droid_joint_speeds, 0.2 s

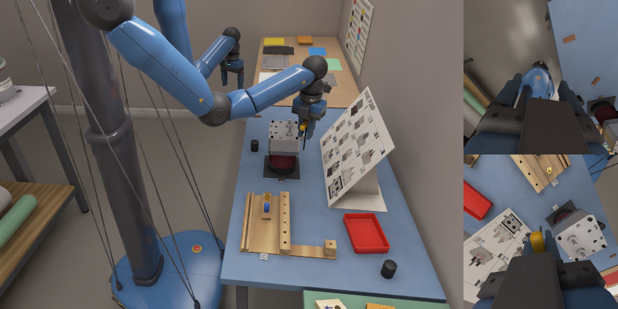R joints -29 30 78 0 -109 147, 541 37 1055, -1 -1 -100, -88 47 1, 19. L joints 62 -1 112 0 -111 0, 239 516 1003, 0 0 -100, 88 -47 0, 77. Torso joints 845. Base. Camera 430 -914 1650, -12 80 -59, 99 12 -3

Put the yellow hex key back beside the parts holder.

[0.40, -0.14, -0.01, 0.00, 0.15, -0.71, 1.00, 0.01, 0.01, -0.01, 0.00, 0.00, -0.01, 0.18, 0.000, 0.000, 0.000, 0.00]
